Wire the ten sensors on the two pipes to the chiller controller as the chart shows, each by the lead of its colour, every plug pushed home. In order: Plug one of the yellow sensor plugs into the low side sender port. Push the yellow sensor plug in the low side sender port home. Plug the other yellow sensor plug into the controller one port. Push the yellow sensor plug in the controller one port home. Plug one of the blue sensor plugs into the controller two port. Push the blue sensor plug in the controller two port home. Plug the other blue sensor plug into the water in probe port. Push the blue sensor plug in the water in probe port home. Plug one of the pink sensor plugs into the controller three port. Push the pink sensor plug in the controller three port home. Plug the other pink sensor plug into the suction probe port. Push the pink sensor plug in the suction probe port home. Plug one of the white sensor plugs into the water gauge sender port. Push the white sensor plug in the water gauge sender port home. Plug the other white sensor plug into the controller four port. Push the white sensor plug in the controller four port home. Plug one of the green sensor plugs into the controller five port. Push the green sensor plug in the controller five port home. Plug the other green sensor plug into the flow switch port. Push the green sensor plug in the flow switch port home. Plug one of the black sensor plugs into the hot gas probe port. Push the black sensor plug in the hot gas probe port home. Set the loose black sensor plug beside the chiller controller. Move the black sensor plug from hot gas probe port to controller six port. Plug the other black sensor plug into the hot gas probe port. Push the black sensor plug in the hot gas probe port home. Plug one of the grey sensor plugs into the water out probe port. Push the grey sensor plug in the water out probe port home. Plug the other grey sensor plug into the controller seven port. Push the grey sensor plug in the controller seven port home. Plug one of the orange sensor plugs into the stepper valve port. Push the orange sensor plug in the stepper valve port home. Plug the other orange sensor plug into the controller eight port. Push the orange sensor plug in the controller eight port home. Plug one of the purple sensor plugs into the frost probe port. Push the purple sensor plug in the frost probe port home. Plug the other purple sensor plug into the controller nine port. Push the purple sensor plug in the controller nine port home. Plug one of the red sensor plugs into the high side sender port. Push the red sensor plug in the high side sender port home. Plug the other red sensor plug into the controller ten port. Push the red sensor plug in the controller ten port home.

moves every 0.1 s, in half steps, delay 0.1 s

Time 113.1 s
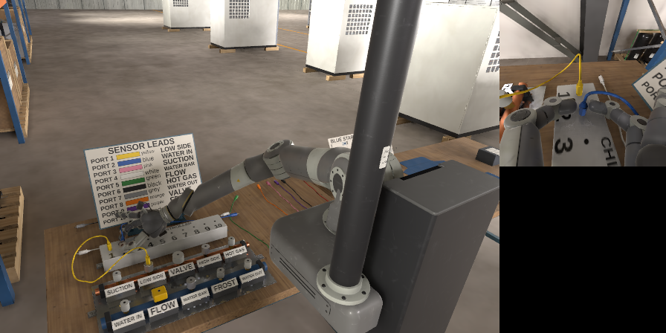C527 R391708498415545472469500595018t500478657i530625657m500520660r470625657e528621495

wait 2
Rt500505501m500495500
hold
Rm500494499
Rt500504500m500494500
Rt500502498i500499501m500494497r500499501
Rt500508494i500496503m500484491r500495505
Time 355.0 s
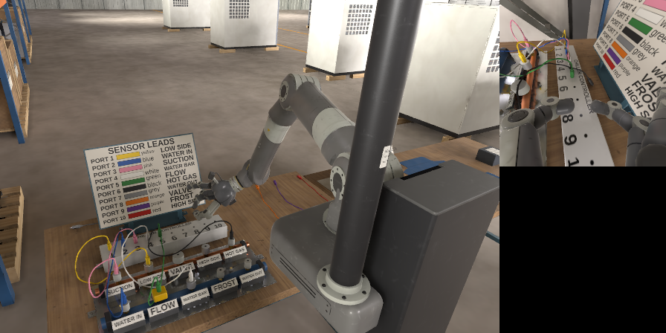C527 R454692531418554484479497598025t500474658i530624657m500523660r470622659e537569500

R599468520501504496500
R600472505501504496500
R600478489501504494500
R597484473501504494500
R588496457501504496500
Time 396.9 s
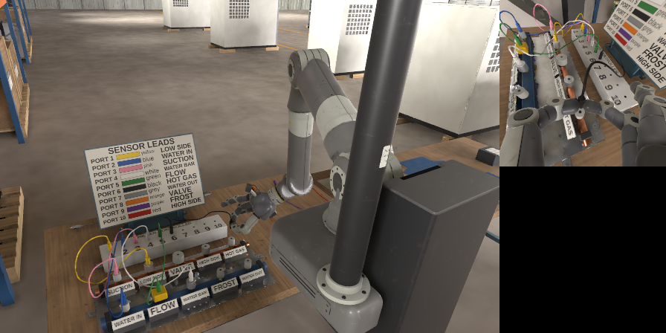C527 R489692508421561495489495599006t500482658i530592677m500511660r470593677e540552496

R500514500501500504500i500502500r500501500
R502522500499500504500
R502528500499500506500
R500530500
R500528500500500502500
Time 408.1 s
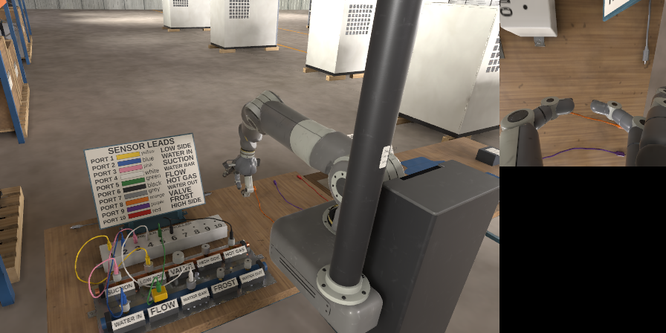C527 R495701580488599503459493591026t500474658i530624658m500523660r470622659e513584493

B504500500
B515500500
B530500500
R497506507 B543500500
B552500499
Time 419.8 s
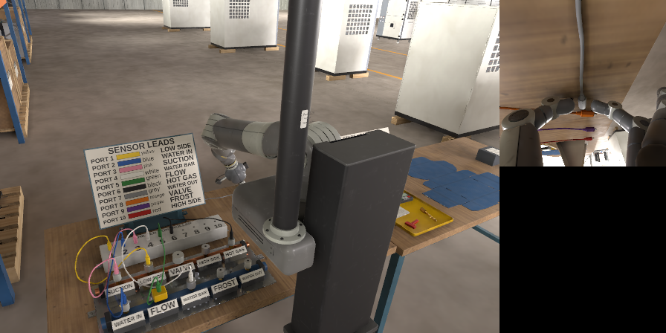C527 R500724620540588527463488592026t500475658i530624657m500524660r470625657e478609519

R500506498512502478500
R500506498508500485500
Rt500499500
hold
hold
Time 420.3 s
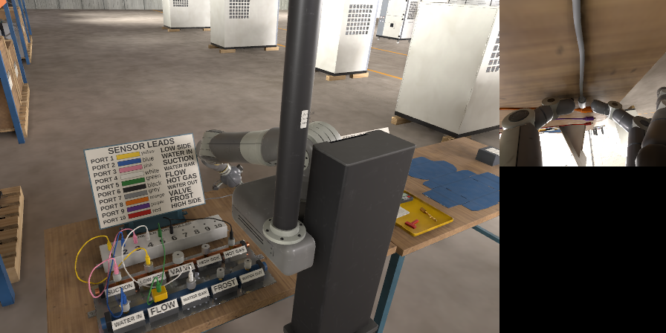C527 R500725620553578533463487592025t500475657i530624657m500524660r470625657e475620513

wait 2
R502504502500502500500t500498501
R505502503
R507504503500500500500t500499502
R509504503
Rt500499502
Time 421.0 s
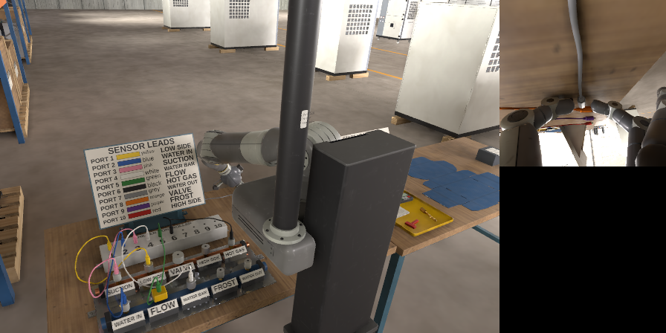C527 R500725621553578533463487592026t500474657i530624657m500524660r470625657e476621514

R504506501
hold
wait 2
Rt500504501m500495500
hold
Rt500504500m500495500
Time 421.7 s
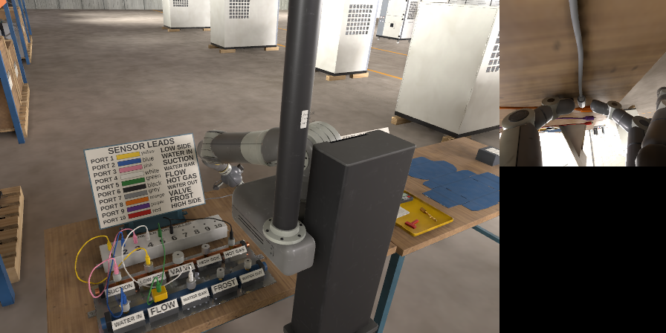C527 R501725621553578532463487592020t500477658i530624657m500521660r470625657e477621514

Rt500503500m500495500
Rt500503500m500495500
Rm500495500
Rt500503501m500495500
Rt500503501m500495500
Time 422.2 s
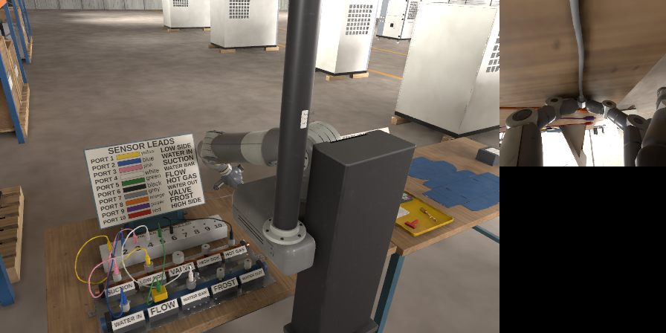C527 R501725621553578533463487592010t500481657i530624657m500514660r470625657e477621514

Rt500504501m500495500
Rt500501499m500495497
Rt500507495i500495504m500486490r500494505
Rt500513491i500493506m500477483r500493506
Rt500515491i500492506m500475482r500493506
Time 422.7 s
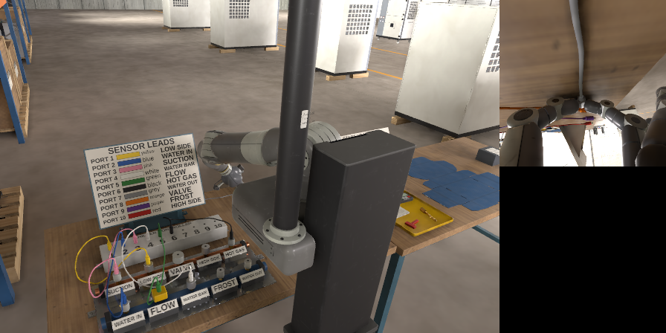C527 R501725621553578533463487592007t500482657i530622659m500512660r470622659e477621514

Rt500516491i500492506m500474482r500492506
R500502500i500492506m500473482r500492506
R500500500i500492505r500492506
R500496500i500492505m500473481r500492505
R502490500t500515491i500492505m500475482r500492505
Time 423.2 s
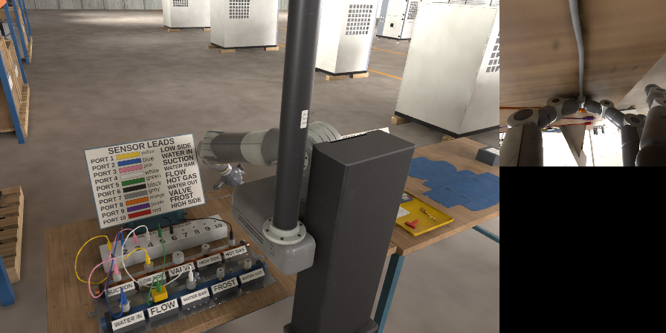C527 R501725621553578533463487592006t500482658i530610668m500512661r470611668e476621514

R502484500t500512493i500492505m500480486r500492505
R500480498t500509496i500492505m500485491r500492505
R498474498t500508496i500491504m500487491r500492504
R500468500i500491504r500496502e485482492
R502472500i500494503
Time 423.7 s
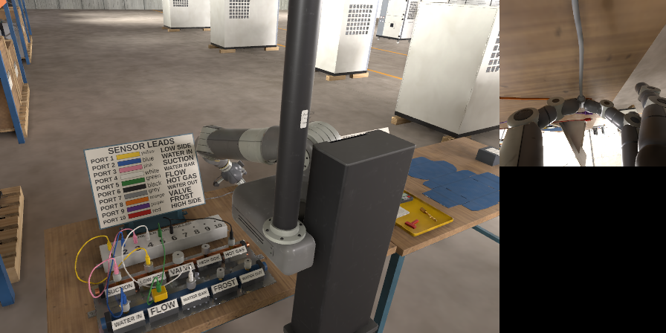C527 R501719621553578533463487592006t500482658i530598675m500512661r470598675e474617513

R500480500r500498500
R500488502
hold
Ri500501500r500498501
hold
hold
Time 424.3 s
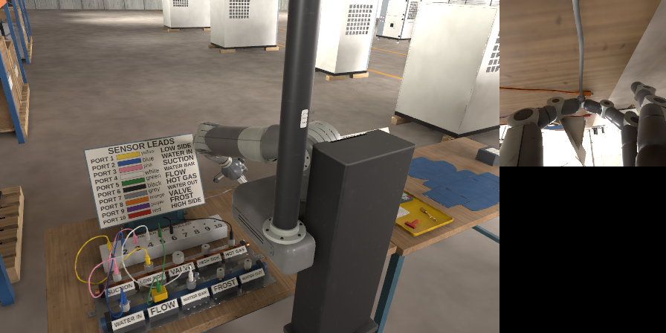C527 R501715621553578533463487592006t500482658i530594677m500512661r470595676e472614512

R506498501
R514494502
R529488505
R546482510
R564474516
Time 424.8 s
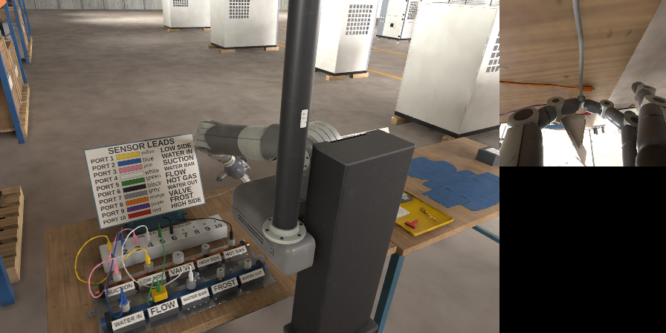C527 R506713622553578533463487592006t500482658i530595677m500512661r470594677e472612512

R576468515
R580464517m500485491r500501500
R582464516m500486492
R586462516t500509495m500484490
R586460516m500485490r500499500e524464524
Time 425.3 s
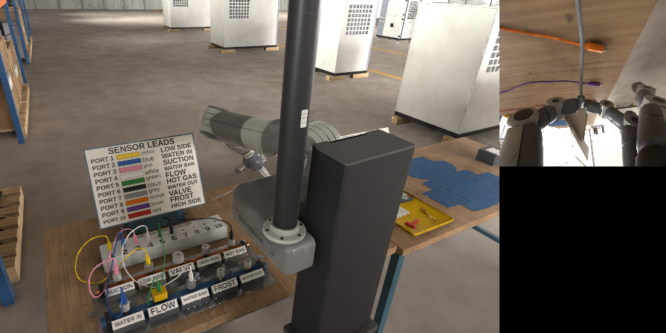C527 R528704627553578533463487592006t500482658i530595677m500512661r470595677e475603518

R584460514e526466524
R582462514e530464523
R573466512t500508496m500486491e530468523
R563470512
R546478506
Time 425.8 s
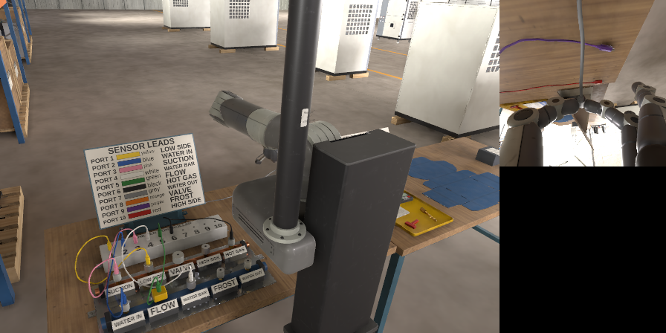C527 R550694630553578532463487592006t500482658i530595677m500512661r470594677e484593526

R527484505
R511494502
R502498500
hold
hold
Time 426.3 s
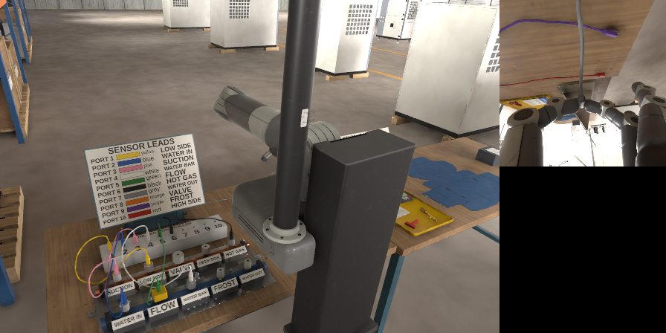C527 R555691631553578533463487592006t500482658i530595677m500512661r470594677e487589528

B499500500
B492500500
B478500500
B464500500
B453500500
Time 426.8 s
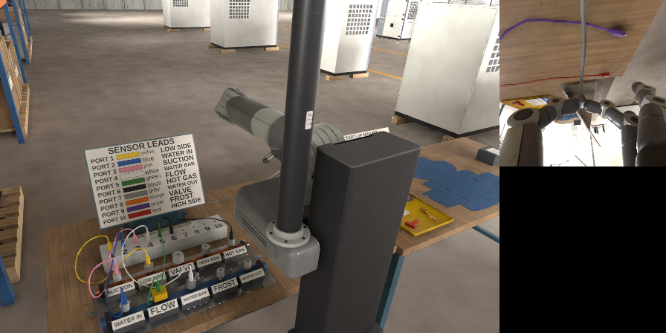C527 R558692626553578532463487592006t500482658i530595677m500512661r470594677e489590524

B446500500
B444500500
B448500501
B455500501
R498502502 B466500500
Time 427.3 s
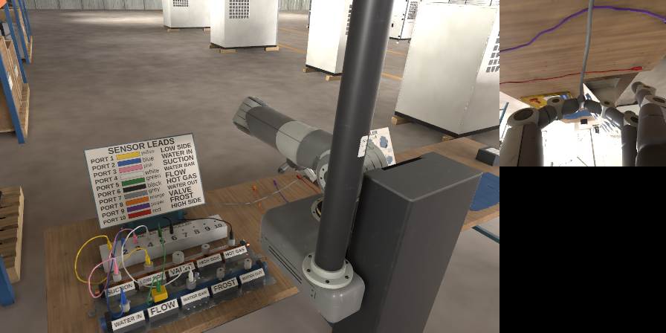C527 R574691599553578533463487592006t500482658i530595677m500512661r470594677e506589496

B481500500
hold
hold
hold
hold
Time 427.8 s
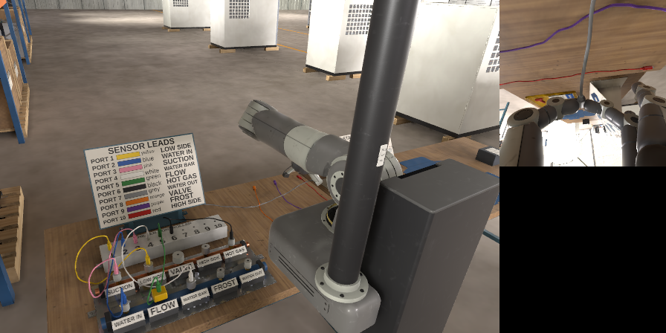C527 R576691595553578533463487592006t500482658i530595677m500512661r470594677e509589491

hold
hold
hold
hold
hold
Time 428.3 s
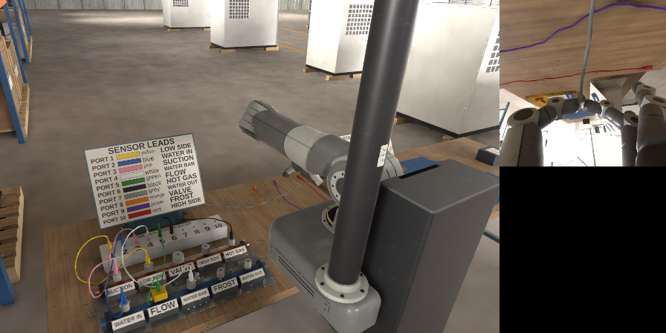C527 R577691595553578533463487592006t500482658i530595677m500512661r470594677e509589491

hold
R500498500
R504488499
R508474501498500502500
R516452501497502507500
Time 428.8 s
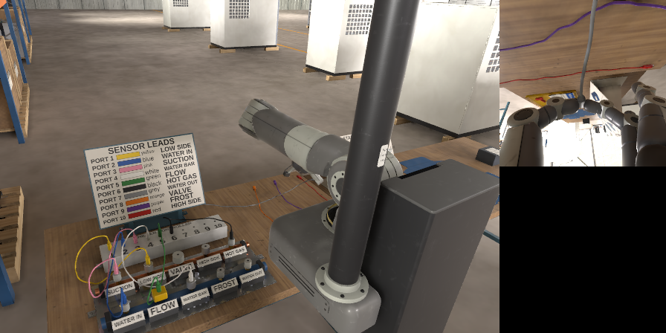C527 R577689595553578533463487592006t500482658i530595677m500512661r470594677e509588491

R527430502494504511500m500485490
R533412503493504517500t500510494m500483488r500501500
R536400500489504520500t500512493m500480486
R536396496490506522500t500514492m500478485
R533396492490508524500t500515490m500476483e563418501
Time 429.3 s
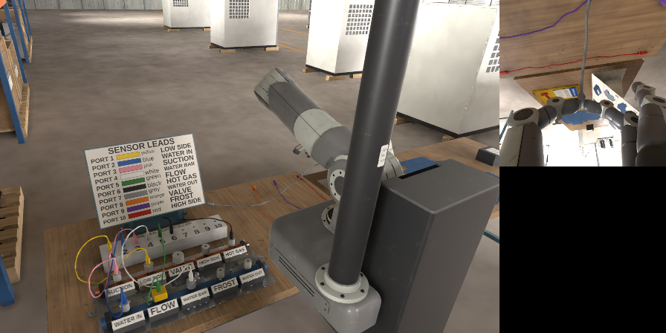C527 R585667595542587526467488594006t500482658i530595677m500511660r470595676e519568494

R529400479488508524500t500517489m500474481e558424494
R523406466490506524500e552422485
R513420445490506524500e540420475
R502436427490508524500e531422466
R489460413490508524500e522426460
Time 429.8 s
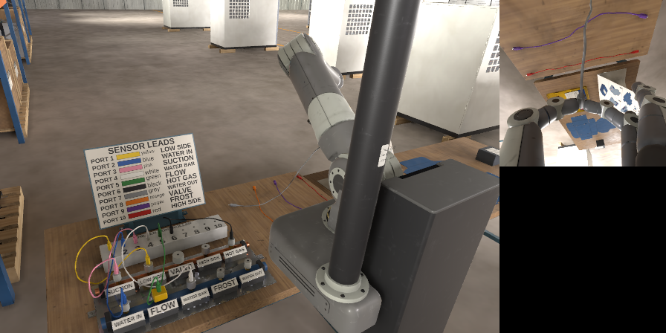C527 R590643585523596516476490596006t500482658i530595677m500511660r470595676e533545491

R480480404490506526500e515432457
R469496402490506526500e513438457
R463508401490508526500e513446459
R459518403492508524500
R454524406492508526500
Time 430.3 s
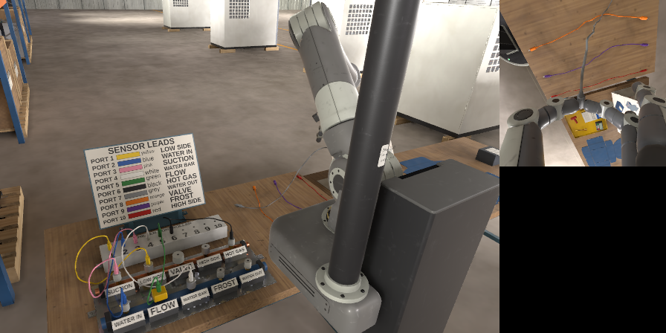C527 R582640558500600509485491598006t500482658i530595677m500511660r470595676e537525478

R450526409492508526500
R448528411492508526500
R445530414492506526500
R439532417494506525500
R436534422494508525500e512488486
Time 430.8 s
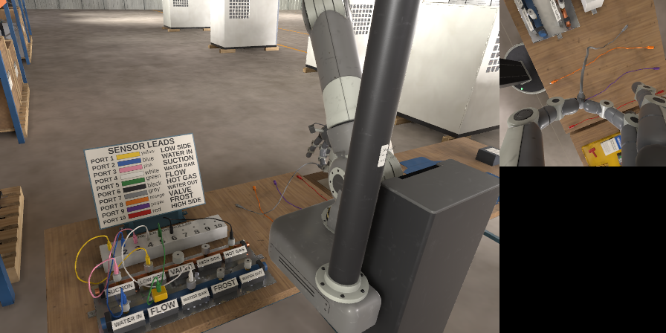C527 R567647533477597504493494600006t500482658i530595677m500511660r470595676e543515469

R432536424495508527500e511494494
R429538427495508527500m500475482
R429538431496508527500
R428540433498508527500
R426540436498508527500
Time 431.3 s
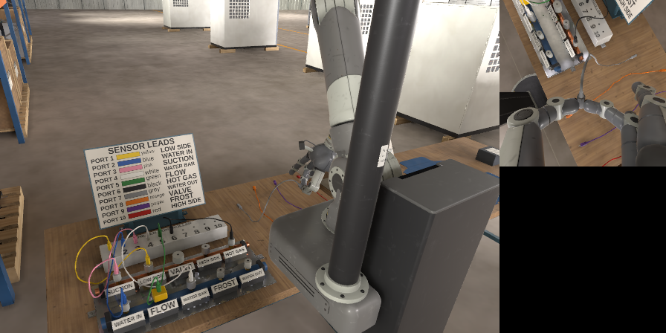C527 R545659511453588504503497600006t500482658i530595677m500511660r470595677e547513468

R424542438498508527500
R425544440498510527500e507536543
R425546440499510529500e505548554
R425550440499508529500
R427554443500508526500
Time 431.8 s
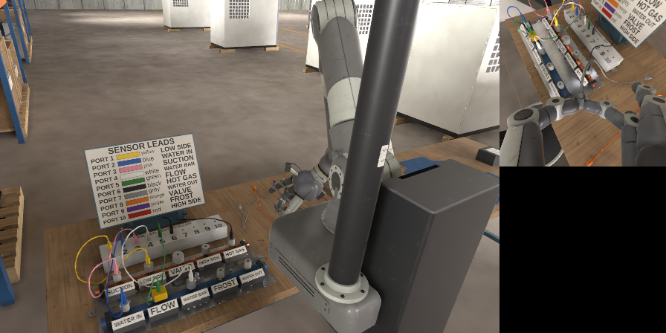C527 R526670496434575508511499599006t500482658i530595677m500511660r470595677e549520476

R430558445502510526500
R436562448502510522500
R448562454501506518500
R459556464500504514500
R471546474
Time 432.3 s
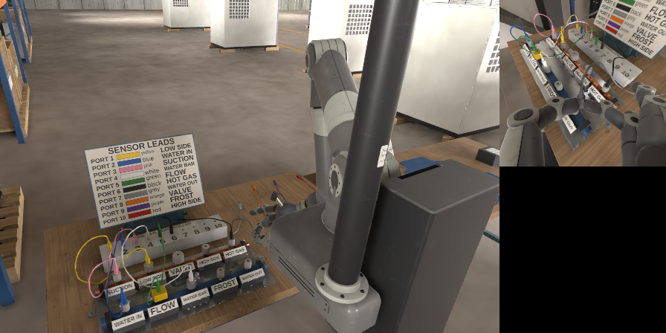C527 R508685482421560513517501598006t500482658i530595677m500511660r470595677e551545495

R485532482500502502500
R492518491
R497508496t500516489m500477485r500499500
Rt500513491i500498500m500482489r500497501
Rt500510493i500497501m500487493r500496501
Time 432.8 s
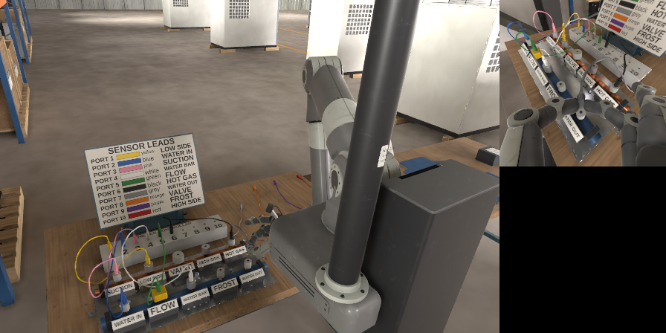C527 R505692479420559514519501598006t500482658i530595677m500511660r470594677e551557500

Rt500509494m500488494r500498501
Ri500500499r500500499
Ri500501499r500502499
hold
hold
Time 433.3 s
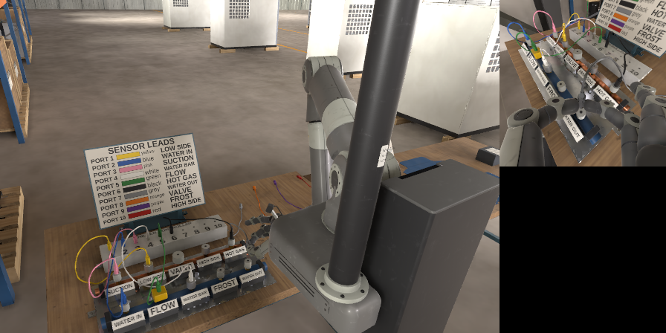C527 R505692479420559514519501598006t500482658i530592677m500511661r470592677e551557500

R500500500501500504500
R500500500502500510500
R502502502505500517500
R504504499506500521500t500509494i500502500m500487492r500501500
R504504499506500525500t500511493m500484490
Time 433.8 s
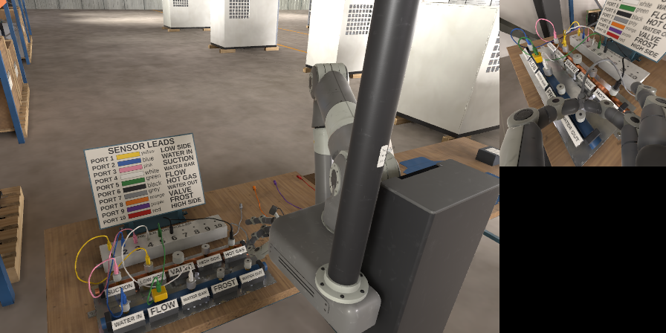C527 R505692479415551516518500598006t500482658i530593677m500511661r470594676e556562502

R504502497506500525500t500513492m500481488
R504502499505500517500t500514491m500479486
R502502500502500512500t500516490m500477484
Rt500515490i500499500m500477485
R498500500500500502500t500512492i500497501m500482489r500497501
